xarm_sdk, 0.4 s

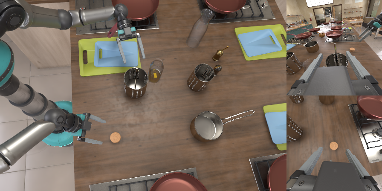R 451 92 149, 50 30 -81, 51 -86 -1, 80. L 366 435 220, 78 -56 -28, -58 -81 -1, 80. Camera 640 41 1014, -16 32 -93, 80 59 7
right.set_servo_cartesian([450.9, 92.5, 148.5, -179.4, -35.6, 30.4])
right.set_gripper_position(848)
left.set_servo_cartesian([365.7, 435.1, 219.6, -178.4, -73.9, -37.4])
left.set_gripper_position(845)

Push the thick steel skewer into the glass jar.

right.set_servo_cartesian([450.9, 92.7, 148.0, -179.4, -35.5, 30.4])
left.set_servo_cartesian([365.8, 427.7, 223.8, -179.3, -75.0, -37.2])
left.set_gripper_position(850)
